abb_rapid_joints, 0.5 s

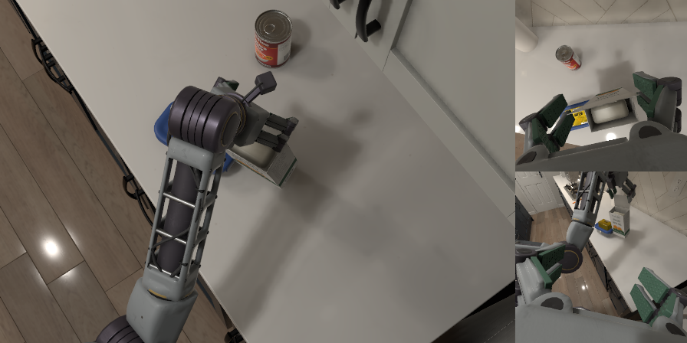R joints 36 25 -27 140 -116 86 28, 415 25 341, 31 79 -54, 78 -53 -33, 112. L joints 54 -10 25 92 -29 -104 169, 714 415 281, 50 18 -85, 35 -94 1, 104. Torso joints 438. Camera 443 25 1311, 19 28 -94, 82 -57 0
T_ROB_R: MoveAbsJ [36.3,25.3,-26.8,140.0,-115.7,85.7,28.1], vmax, fine, tool0;
T_ROB_R: g_MoveTo 111.9;
T_ROB_L: MoveAbsJ [54.0,-9.8,25.0,91.6,-28.6,-103.8,168.9], vmax, fine, tool0;
T_ROB_L: g_MoveTo 103.8;
Set_torso [437.5];

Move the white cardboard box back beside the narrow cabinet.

T_ROB_R: MoveAbsJ [36.2,25.3,-26.7,140.0,-115.6,85.6,28.1], vmax, fine, tool0;
T_ROB_L: MoveAbsJ [54.0,-10.1,24.4,91.4,-29.2,-103.8,169.3], vmax, fine, tool0;
T_ROB_L: g_MoveTo 95.0;
